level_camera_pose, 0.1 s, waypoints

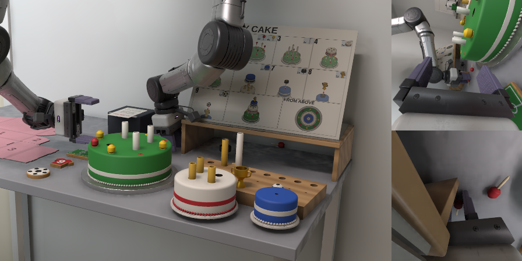R -49 447 1461, 18 98 4, -48 12 -87, 25. L -261 355 1350, 92 0 -39, 0 100 0, 94. Base. Camera 465, 1 26 96, 100 -4 0
R488612615518598504452512413025 L435589587592500461500600500094 B500500500

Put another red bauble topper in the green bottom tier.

R488612615518598503454512412022 L435588587592501461499600500094
